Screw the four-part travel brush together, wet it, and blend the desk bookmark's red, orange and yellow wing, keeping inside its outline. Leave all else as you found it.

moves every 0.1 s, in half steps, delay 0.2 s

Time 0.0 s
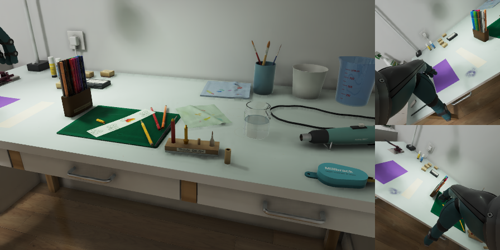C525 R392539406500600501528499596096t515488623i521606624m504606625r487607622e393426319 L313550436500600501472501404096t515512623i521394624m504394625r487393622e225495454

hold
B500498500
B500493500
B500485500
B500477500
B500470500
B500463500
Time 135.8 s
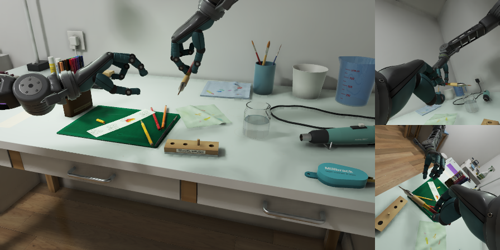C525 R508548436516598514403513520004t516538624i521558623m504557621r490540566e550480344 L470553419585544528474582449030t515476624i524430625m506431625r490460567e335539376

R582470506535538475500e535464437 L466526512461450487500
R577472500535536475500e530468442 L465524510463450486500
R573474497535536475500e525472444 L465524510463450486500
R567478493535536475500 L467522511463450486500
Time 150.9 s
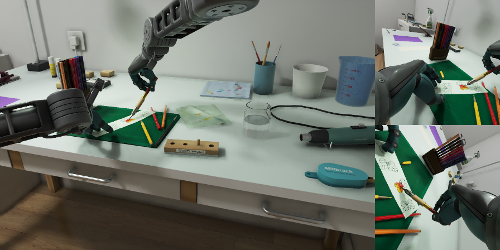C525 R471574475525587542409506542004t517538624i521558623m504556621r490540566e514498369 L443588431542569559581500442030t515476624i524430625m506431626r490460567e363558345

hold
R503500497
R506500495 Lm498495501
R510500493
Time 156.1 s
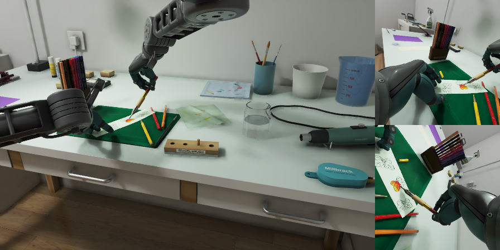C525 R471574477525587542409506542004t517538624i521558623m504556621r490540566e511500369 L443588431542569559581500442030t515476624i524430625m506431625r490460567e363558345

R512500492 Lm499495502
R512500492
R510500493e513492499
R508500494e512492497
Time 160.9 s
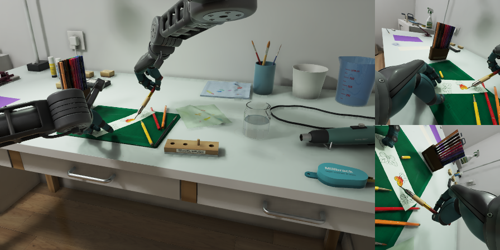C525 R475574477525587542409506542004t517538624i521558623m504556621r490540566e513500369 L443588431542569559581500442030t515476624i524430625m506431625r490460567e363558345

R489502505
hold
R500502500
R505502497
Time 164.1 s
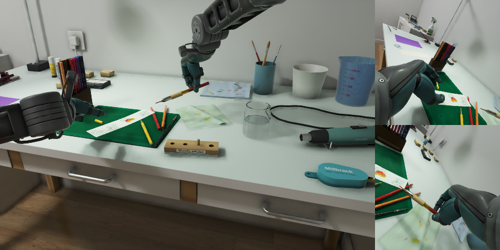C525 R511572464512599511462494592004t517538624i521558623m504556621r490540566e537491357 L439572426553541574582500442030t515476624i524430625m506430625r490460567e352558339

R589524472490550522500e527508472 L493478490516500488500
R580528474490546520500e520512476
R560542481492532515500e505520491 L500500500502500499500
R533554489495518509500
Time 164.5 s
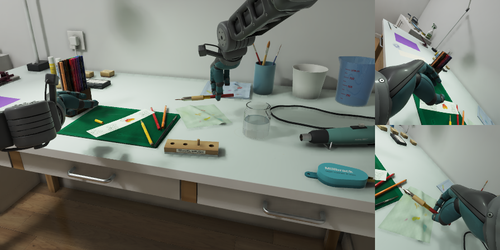C525 R528577458498600502496498600004t517538624i521558623m504556621r490540566e542492351 L438566424556526579581500442030t515476624i524430625m506431625r490460567e348557338

R511558495499508503500
R501552497
R500532500 L501500502
hold
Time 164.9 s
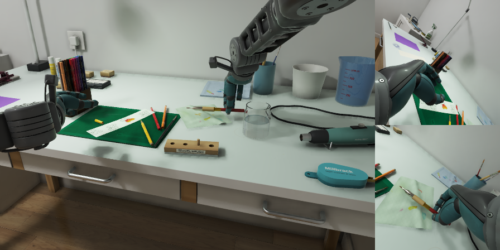C525 R532587456494600500505500600004t517538624i521558623m504556621r490540566e540498352 L437566423556526579581500442030t515476624i524430625m506431625r490460567e348557338

hold
hold
hold
hold
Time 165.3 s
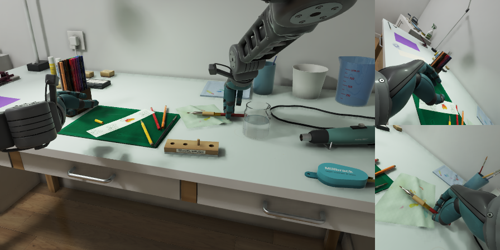C525 R532589456495600500505500600004t517538624i521558623m504556621r490540566e540499352 L438566424556526579581500442030t515476624i524430625m506431625r490460567e348557338

hold
R500506500
R500512500
R498512501
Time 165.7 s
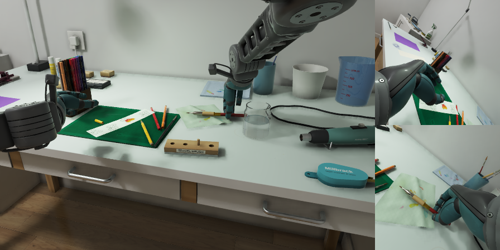C525 R532589456495600500505500600004t517538624i521558623m504556621r490540566e539499352 L438566424556526579581500442030t515476624i524430625m506431625r490460567e348557338

hold
hold
hold
Rt498484500i503513502m503515504
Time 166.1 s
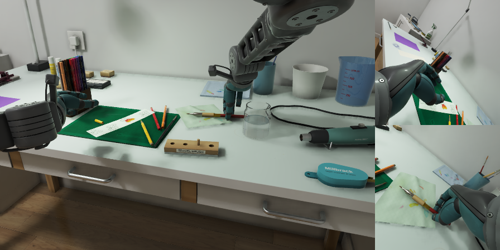C525 R532590457495600501505500600004t517538624i521558623m504556621r490540566e539500352 L438566424556526579581500442030t515476624i524430625m506431625r490460567e348557338

Rt498481500i503515503m504518505
Rt498479500i504515502m504518504
Rt498483500i502507501m502508502
Rt500496501m501505502
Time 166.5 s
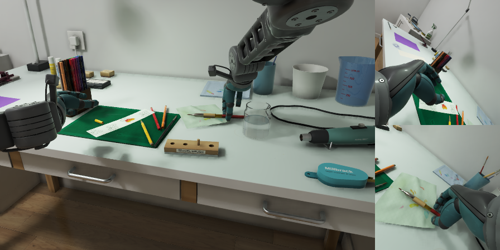C525 R532590457495600501505500600032t515523624i524571625m507569625r490540566e539500352 L438566424556526579581500442030t515476624i524430625m506431625r490460567e348557338

Rt501505500i499501500m500503501
Rt501516499i498495499m499498500r500500498
Rt502523496i498490498m499493498r500500497
Rt502523494i498488497m499491497
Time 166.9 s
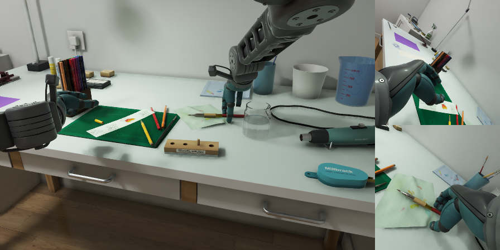C525 R532590457495600501505499600033t515523624i524572625m507570625r490540566e539500352 L438566424556526579581500442030t515476624i524430625m506431625r490460567e348557338

Rm499491497r500500497
Rt500503500i500497500m500497500r500500497
Rt499495502i501500501m500500501
Rt499488504i501504502m500504503r500500497
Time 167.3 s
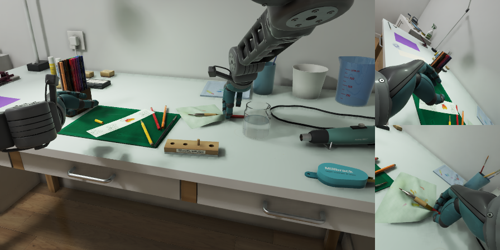C525 R532590457495600501505500600008t516540620i523563623m506563623r490541562e539500352 L438566424556526579581500442030t515476624i524430625m506431625r490460567e348557338

Rt499490503i501503502m500503502r500501498
R499496498r500501501
R499486498t500497501r500500503
R498472496t500499500i500499500r500499504
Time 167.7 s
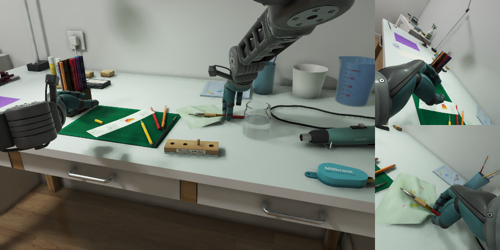C525 R532590456495600500505500600020t515530624i524566626m506565625r490541561e539500352 L438566424556526579581500442030t515476624i524430625m506431625r490460567e348557338

R497458497t500495500i500504499m500504500r500499505
R491448491i500504500
R483442483e528454485
R476438478t500498500e530450479
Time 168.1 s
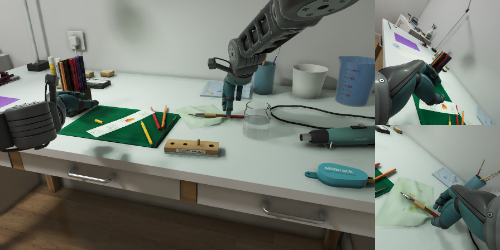C525 R531582456495600501505500600027t515526624i524568625m506568625r490540566e543495350 L438566424556526579581500442030t515476624i524430625m506431625r490460567e348557338

R474436477e527456478
R476440478e524460476
R480446481
R484462485
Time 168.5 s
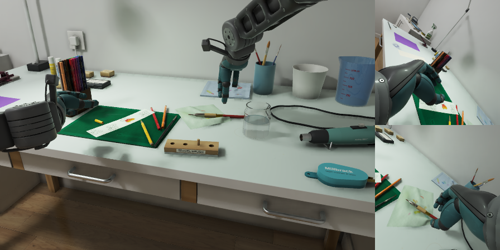C525 R527570451495600501505499600030t515525624i524570626m506569625r490540566e548486346 L438566424556526579581500442030t515476624i524430625m506431625r490460567e348557338

hold
hold
R500500500
hold
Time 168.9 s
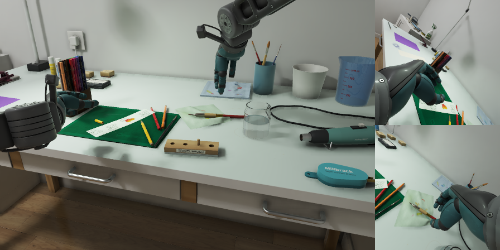C525 R525565449495600501505500600030t515525624i524570626m506569625r490540566e550483344 L438566424556526579581500442030t515476624i524430625m506431625r490460567e348557338

hold
hold
hold
hold
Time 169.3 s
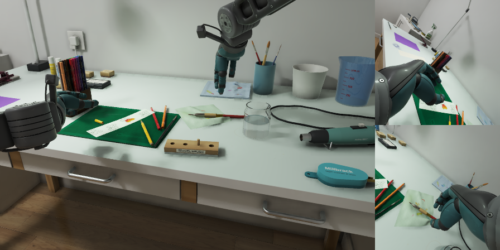C525 R525565449495600501505500600030t515525624i524570626m506569625r490540566e550483344 L438566424556526579581500442030t515476624i524430625m506431625r490460567e348557338

hold
hold
hold
hold
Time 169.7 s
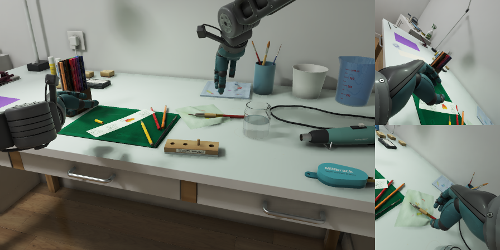C525 R525565449495600501505500600030t515525624i524570626m506569625r490540566e550483344 L438566424556526579581500442030t515476624i524430625m506431625r490460567e348557338

hold
hold
hold
hold
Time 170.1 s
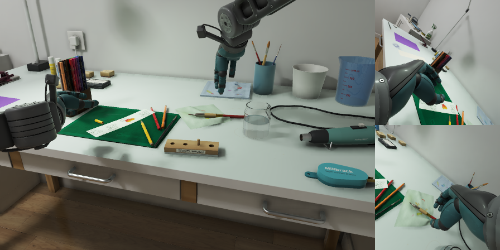C525 R525565449495600501505500600030t515525624i524570626m506569625r490540566e550483344 L438566424556526579581500442030t515476624i524430625m506431625r490460567e348557338

hold
hold
hold
hold
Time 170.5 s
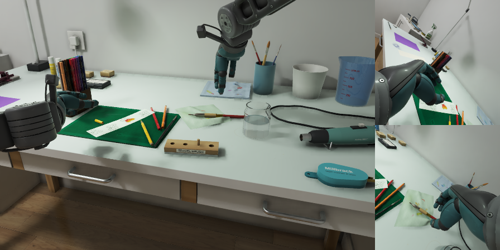C525 R525565449495600501505500600030t515525624i524570626m506569625r490540566e550483344 L438566424556526579581500442030t515476624i524430625m506431625r490460567e348557338

done
